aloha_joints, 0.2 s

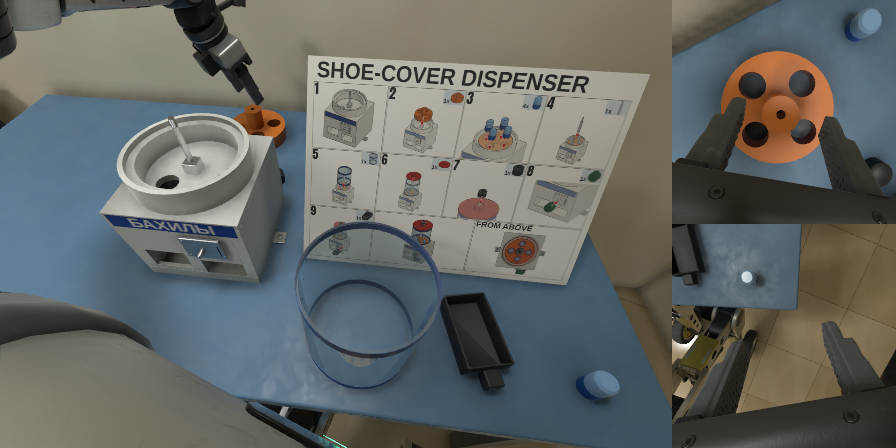R joints 133 95 -91 131 -66 108 11, 275 -338 293, 22 14 -97, 53 -85 0, 60. L joints 103 51 -124 53 -59 59 -30, 593 448 112, 31 -13 -94, -39 -92 0, 60. Torso joints 302. Base. Head 24 52. Camera 109 31 448, 56 25 -79, 41 -91 0
[1.793, 0.890, -2.160, 0.928, -1.029, 1.023, -0.515, 0.55, 2.313, 1.656, -1.588, 2.286, -1.147, 1.879, 0.188, 0.54, 0.302, 0.000, 0.000, 0.000, 0.419, 0.907]

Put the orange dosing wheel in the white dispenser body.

[1.748, 0.875, -2.149, 0.903, -1.018, 0.996, -0.530, 0.55, 2.313, 1.656, -1.588, 2.286, -1.147, 1.879, 0.188, 0.54, 0.302, 0.000, 0.000, 0.000, 0.419, 0.906]
